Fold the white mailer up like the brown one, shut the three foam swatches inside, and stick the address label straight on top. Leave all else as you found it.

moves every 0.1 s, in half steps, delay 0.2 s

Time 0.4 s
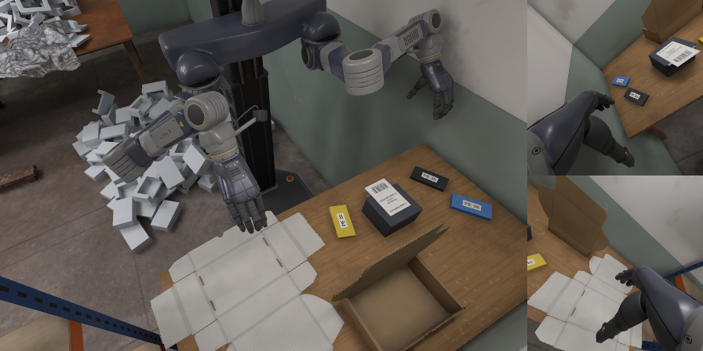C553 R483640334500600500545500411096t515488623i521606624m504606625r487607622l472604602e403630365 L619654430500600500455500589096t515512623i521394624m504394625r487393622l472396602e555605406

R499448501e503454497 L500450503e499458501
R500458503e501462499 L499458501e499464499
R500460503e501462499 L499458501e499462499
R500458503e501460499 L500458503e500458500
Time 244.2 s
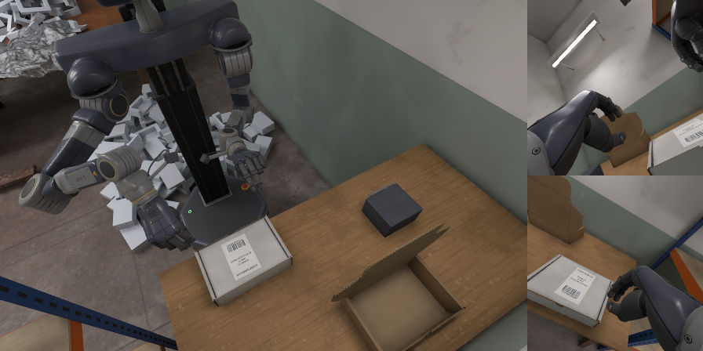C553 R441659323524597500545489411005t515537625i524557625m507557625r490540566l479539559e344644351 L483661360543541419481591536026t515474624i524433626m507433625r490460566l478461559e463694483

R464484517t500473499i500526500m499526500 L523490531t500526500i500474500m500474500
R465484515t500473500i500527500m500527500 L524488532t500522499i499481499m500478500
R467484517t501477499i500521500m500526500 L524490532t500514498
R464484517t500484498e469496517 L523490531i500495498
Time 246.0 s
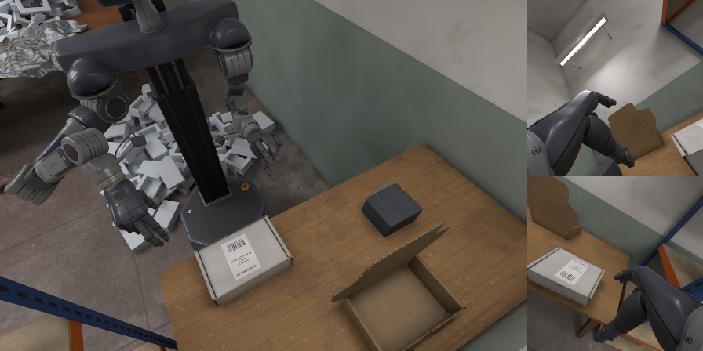C553 R423652330524597500545489411096t515488623i524604625m506606625r490540566l479539559e330644359 L494656375543541419481591536096t515512623i524398626m507394626r490460566l478461559e455688497

hold
hold
hold
hold
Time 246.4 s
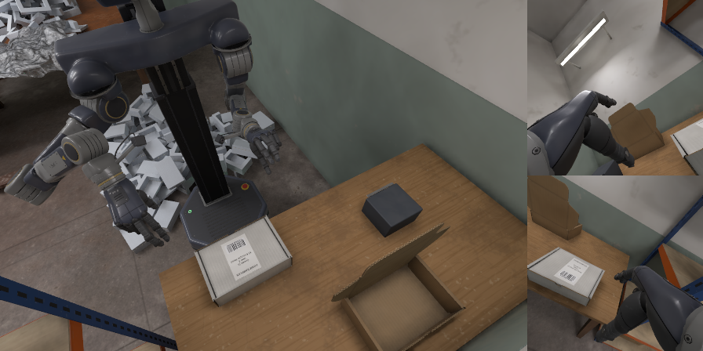C553 R423652330524597500545489411096t515488623i524604625m506606625r490540566l479539559e330644359 L494656375543541419481591536096t515512623i524398626m507394626r490460566l478461559e455688498

hold
hold
hold
hold
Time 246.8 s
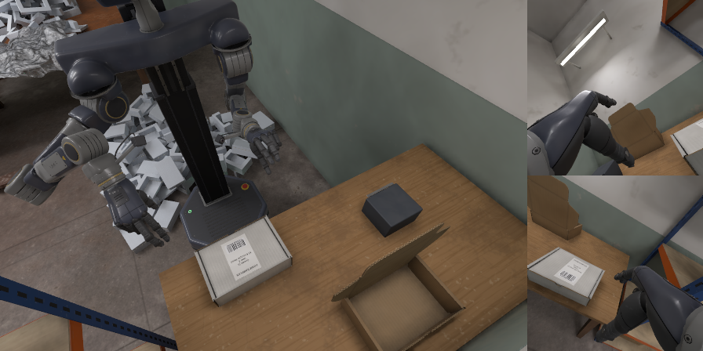C553 R423652330524597500545489411096t515488623i524604625m506606625r490540566l479539559e330644359 L494656375543541419481591536096t515512623i524398626m507394626r490460566l478461559e455688498

hold
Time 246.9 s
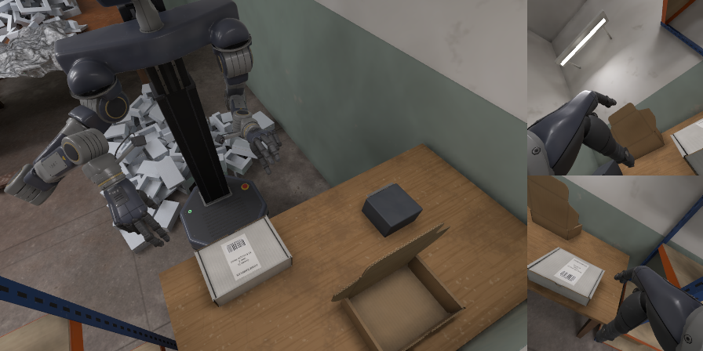C553 R423652330524597500545489411096t515488623i524604625m506606625r490540566l479539559e330644359 L494656375543541419481591536096t515512623i524398626m507394626r490460566l478461559e455688498

hold
hold
hold
hold
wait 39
done
